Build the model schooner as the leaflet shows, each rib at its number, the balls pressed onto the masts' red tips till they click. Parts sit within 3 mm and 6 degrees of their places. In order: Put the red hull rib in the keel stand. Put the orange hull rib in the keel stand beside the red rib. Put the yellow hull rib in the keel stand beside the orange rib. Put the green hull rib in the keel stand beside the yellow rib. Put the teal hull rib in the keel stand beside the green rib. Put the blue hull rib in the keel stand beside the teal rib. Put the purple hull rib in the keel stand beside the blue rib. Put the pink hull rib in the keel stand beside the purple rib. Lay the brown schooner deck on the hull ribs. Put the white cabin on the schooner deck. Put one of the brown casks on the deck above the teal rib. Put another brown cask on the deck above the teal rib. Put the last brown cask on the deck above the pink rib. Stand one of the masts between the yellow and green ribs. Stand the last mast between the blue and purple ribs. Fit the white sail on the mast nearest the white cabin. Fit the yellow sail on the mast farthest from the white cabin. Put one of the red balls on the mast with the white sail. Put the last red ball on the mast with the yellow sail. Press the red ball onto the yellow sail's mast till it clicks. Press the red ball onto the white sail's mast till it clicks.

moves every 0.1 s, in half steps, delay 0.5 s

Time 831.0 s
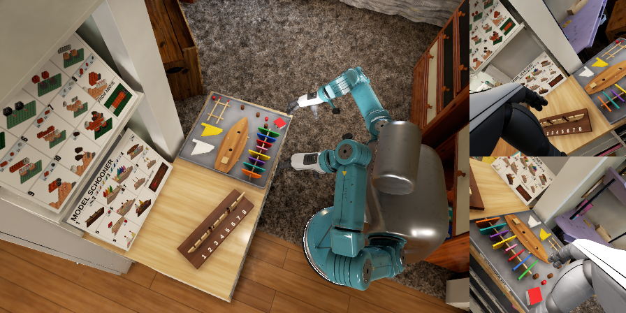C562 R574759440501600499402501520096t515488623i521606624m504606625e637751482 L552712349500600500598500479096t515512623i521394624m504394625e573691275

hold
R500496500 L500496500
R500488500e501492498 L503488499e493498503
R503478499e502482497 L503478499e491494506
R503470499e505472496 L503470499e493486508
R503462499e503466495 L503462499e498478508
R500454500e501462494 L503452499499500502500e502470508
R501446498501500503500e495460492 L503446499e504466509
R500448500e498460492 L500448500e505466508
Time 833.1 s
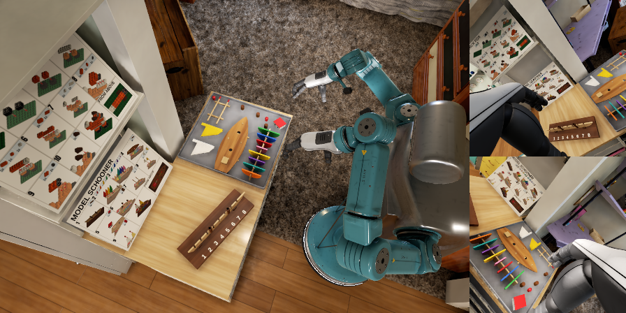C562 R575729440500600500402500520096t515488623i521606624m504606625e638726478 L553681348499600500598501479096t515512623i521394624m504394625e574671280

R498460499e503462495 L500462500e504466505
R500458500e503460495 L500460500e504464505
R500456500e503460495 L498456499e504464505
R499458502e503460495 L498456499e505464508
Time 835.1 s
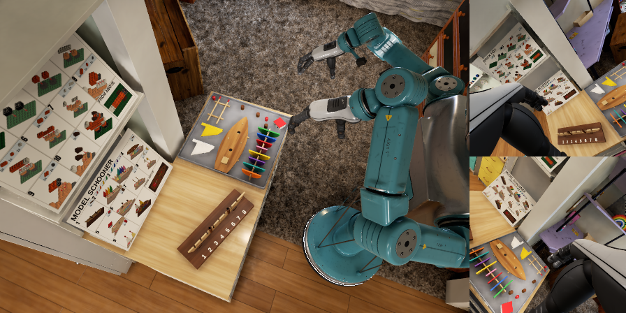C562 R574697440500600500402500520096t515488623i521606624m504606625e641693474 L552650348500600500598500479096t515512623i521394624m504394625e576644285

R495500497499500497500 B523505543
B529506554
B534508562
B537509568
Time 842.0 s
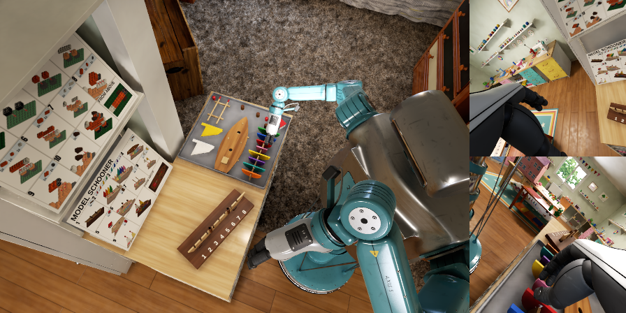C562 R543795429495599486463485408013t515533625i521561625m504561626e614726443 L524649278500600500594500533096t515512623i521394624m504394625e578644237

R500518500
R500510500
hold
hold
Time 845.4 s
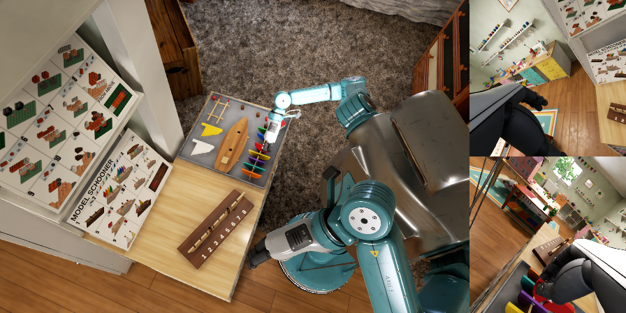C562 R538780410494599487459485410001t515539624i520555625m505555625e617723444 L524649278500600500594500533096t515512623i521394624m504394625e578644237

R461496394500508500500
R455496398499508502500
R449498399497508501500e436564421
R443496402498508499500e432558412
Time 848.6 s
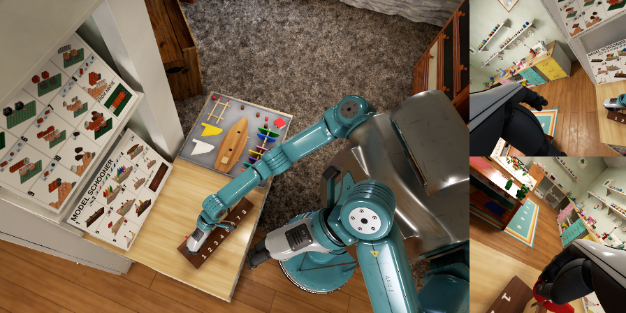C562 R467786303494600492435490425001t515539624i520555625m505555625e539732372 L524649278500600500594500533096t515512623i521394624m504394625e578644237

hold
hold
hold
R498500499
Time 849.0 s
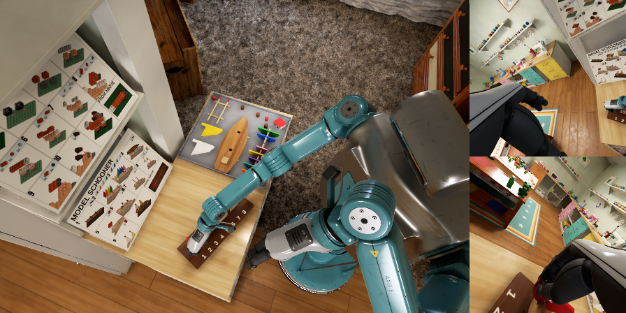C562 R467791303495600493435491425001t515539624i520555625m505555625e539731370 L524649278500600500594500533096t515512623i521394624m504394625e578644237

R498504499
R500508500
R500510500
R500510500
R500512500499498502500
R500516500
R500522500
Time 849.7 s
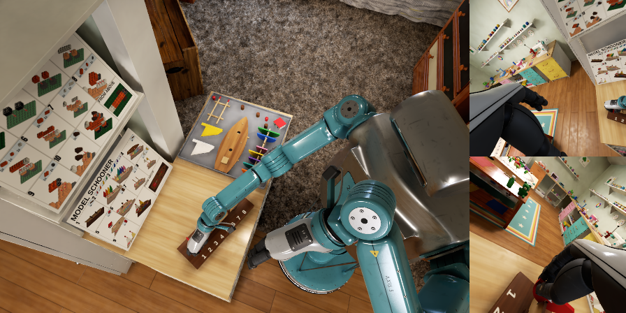C562 R467791303495600493435491425001t515539624i520555625m505555625e539731369 L524649278500600500594500533096t515512623i521394624m504394625e578644237

R500524500
R500518500
hold
hold
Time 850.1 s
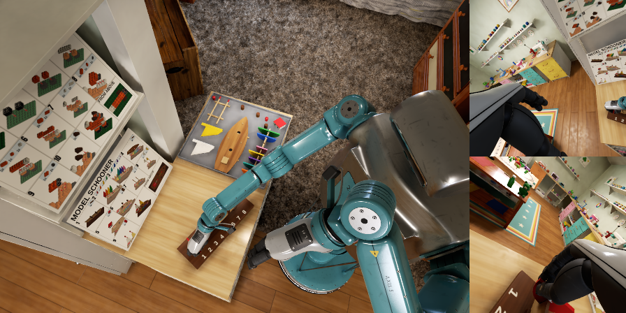C562 R467793303494600492435491425001t515539624i520555625m505555625e539731368 L524649278500600500594500533096t515512623i521394624m504394625e578644237

hold
Rt501507498i500495499m500497499
Rt501500500i500499500m500499500
Rt500499500i500501500m500501500
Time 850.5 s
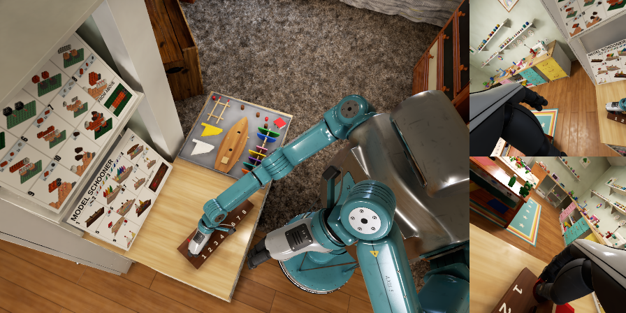C562 R467798303494600492435490424001t515539624i520555625m505555625e539730366 L524649278500600500594500533096t515512623i521394624m504394625e578644237

Rt500499500i500502500m500502500
Rt500499500i500502500m500503500
Rt500498500i500503500m500503500
Rt500496500i500503500m500503500
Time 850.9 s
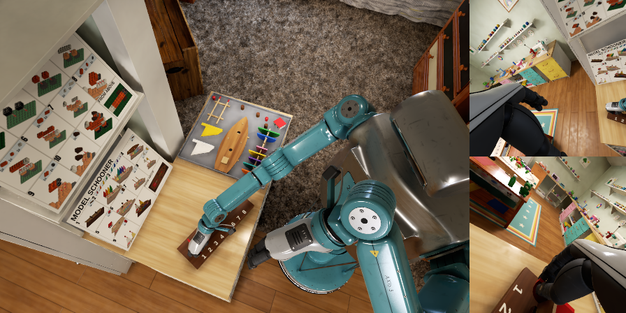C562 R467798303494600492435490424001t515539624i520555625m505555625e539730366 L524649278500600500594500533096t515512623i521394624m504394625e578644237

hold
hold
Rm500501500
hold
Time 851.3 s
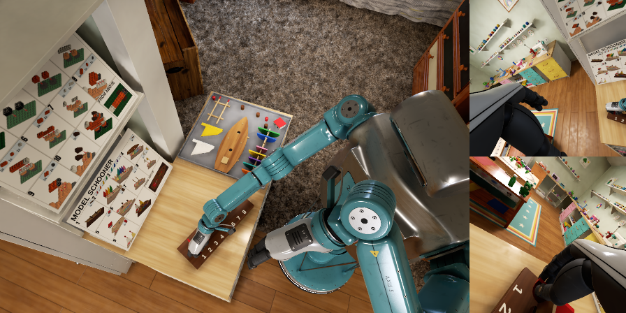C562 R467798303494600492435490424006t516537625i520558626m504557626e539730366 L524649278500600500594500533096t515512623i521394624m504394625e578644237

Ri501500500
R500486500
R500464500
R503448523
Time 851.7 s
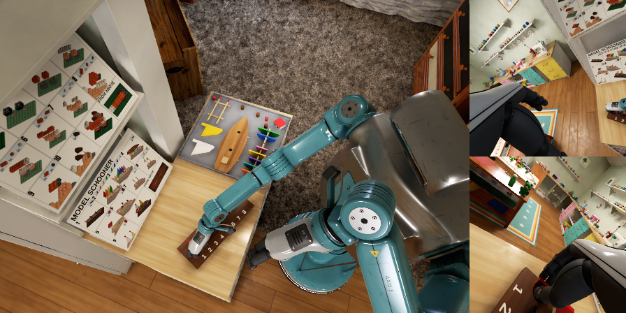C562 R467798303494600492435490424012t515533625i520560626m504560626e539730366 L524649278500600500594500533096t515512623i521394624m504394625e578644237

R503446560
R504456594498496499500
R506474609498492499500
R506488614498490499500
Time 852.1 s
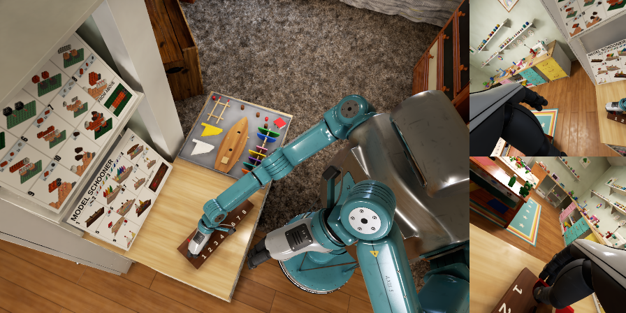C562 R466797303494600492435490424013t516533625i521560626m504561626e539730366 L524649278500600500594500533096t515512623i521394624m504394625e578644237

R507496616500490500500
R511500617499490502500
R519502615497488501500
R531502610498488499500
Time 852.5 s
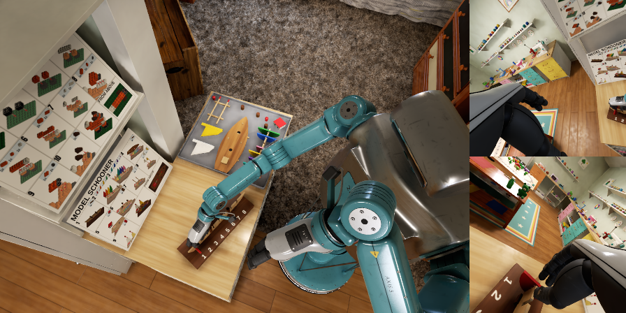C562 R467786314494600492436490424013t516533625i521560626m504561626e540735381 L524649278500600500594500533096t515512623i521394624m504394625e578644237

R541500607500488500500
R554502600500488500500
R564502595497490501500
R575502588497490501500
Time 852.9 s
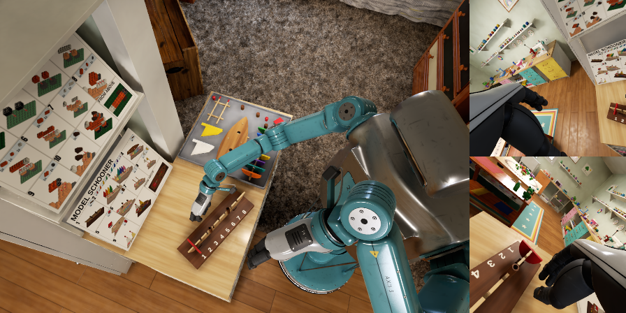C562 R468784335494599491441489420013t516533625i521560626m504561626e544737401 L524649278500600500594500533096t515512623i521394624m504394625e578644237

R583502579498488499500
R589504573498488499500
R591506569498488499500
R591514567500490500500
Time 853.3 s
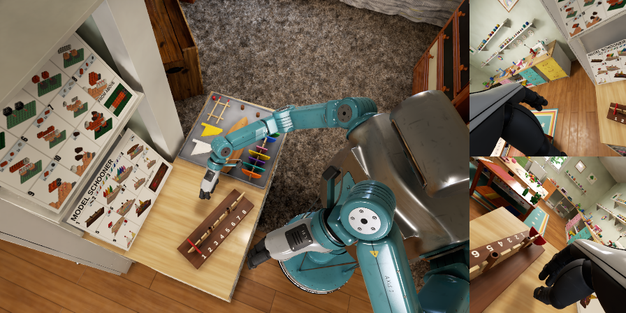C562 R476784361494599489449488415013t516533625i521560626m504561626e553735420 L524649278500600500594500533096t515512623i521394624m504394625e578644237

R590526564500490500500
R576538553498492499500
R549546535
R526540518501498498500
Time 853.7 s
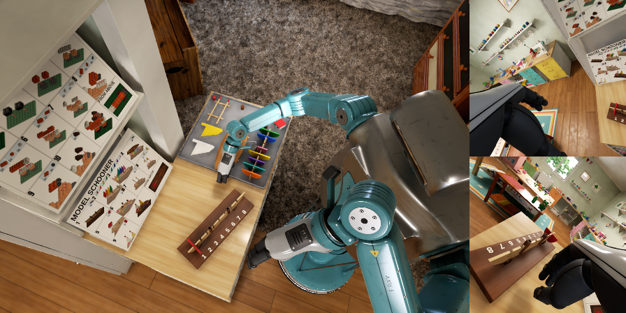C562 R491785376494599487455486412013t516533625i521560626m504561626e567730437 L524649278500600500594500533096t515512623i521394624m504394625e578644237

R510522506
hold
R500500500500500500500
hold
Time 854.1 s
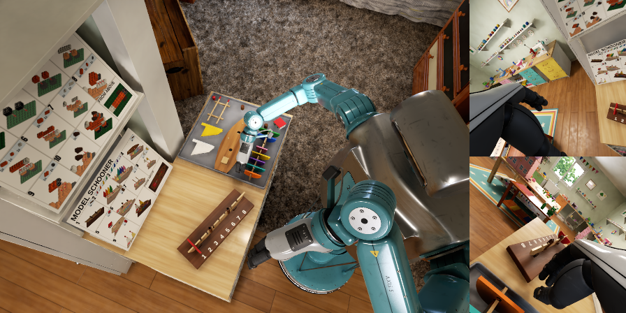C562 R511789391494599486462485409013t516533625i521560626m504561626e582724447 L524649278500600500594500533096t515512623i521394624m504394625e578644237

hold
R497508501
R496516502
R497524501
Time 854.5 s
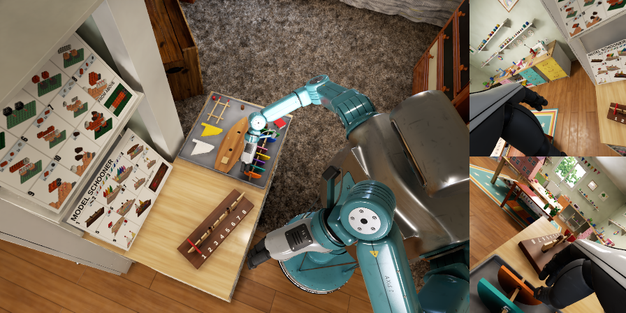C562 R514794394495599486463485408013t516533625i521560626m504561626e585726446 L524649278500600500594500533096t515512623i521394624m504394625e578644237

R500526500
R500528500500498500500
R500528500
R500522500
R500512500
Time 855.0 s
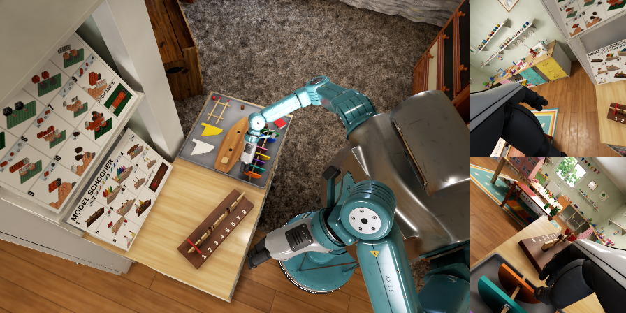C562 R514796394495599486463485408013t516533625i521560626m504561626e585727446 L524649278500600500594500533096t515512623i521394624m504394625e578644237

hold
R500502500
hold
hold
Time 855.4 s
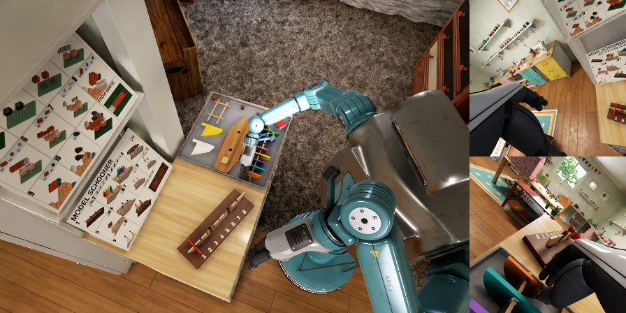C562 R514802394495599486464485408013t516533625i521560626m504561626e584730443 L524649278500600500594500533096t515512623i521394624m504394625e578644237

hold
Rt500506500i500494500m500494500
hold
Ri500494500m500494500
Rt500504499i500494499m500494499
Rt500505499i499496499m500498499
Rt501511496i499494497m500498498
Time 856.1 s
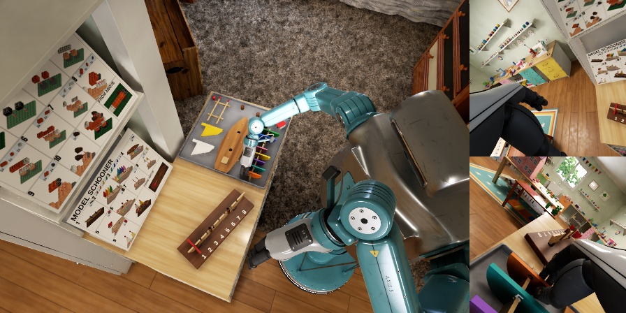C562 R514804394495599486464485408013t516533625i521560626m504561626e584731442 L524649278500600500594500533096t515512623i521394624m504394625e578644237

Rt501517494i499491496m500497498
Rm500496498
Ri499490496m500494497
hold
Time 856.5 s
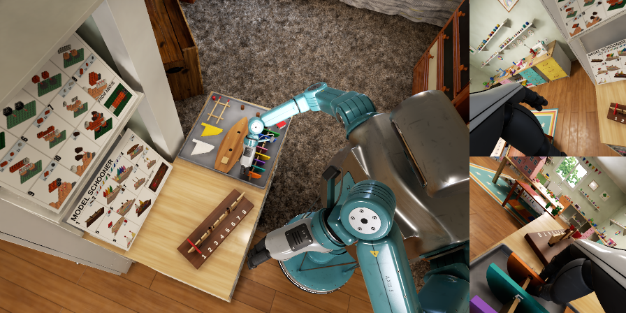C562 R514803394495599486464485408003t516537625i522555626m504555626e584731442 L524649278500600500594500533096t515512623i521394624m504394625e578644237

R500488500
R500468500
R500452500
R500446500
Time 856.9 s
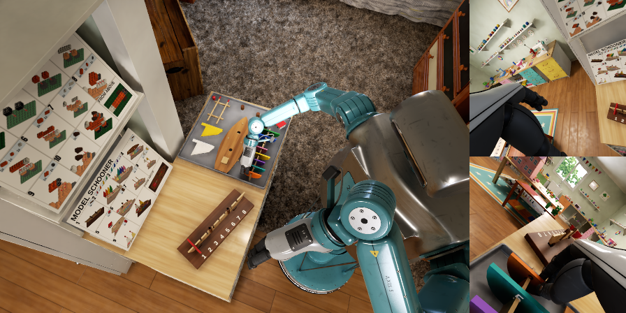C562 R514804394495599486464485408001t515539624i521555626m504555626e584731442 L524649278500600500594500533096t515512623i521394624m504394625e578644237

R499438490500502500500
R498428473498504499500
R494430447498506499500
R490448419500508500500
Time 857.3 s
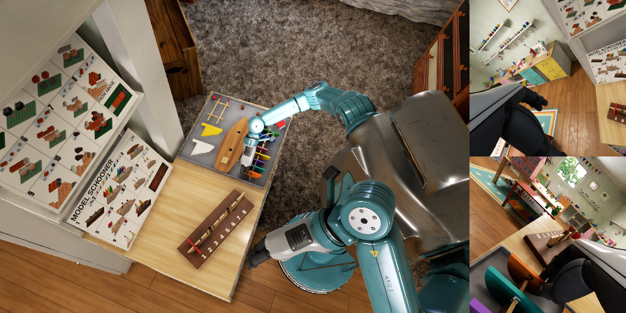C562 R514802394495599486464485408001t515539624i521554625m504555625e585729443 L524649278500600500594500533096t515512623i521394624m504394625e578644237

R487466401500510500500
R487480394498512499500
R487488391498512499500
R479494392500512500500
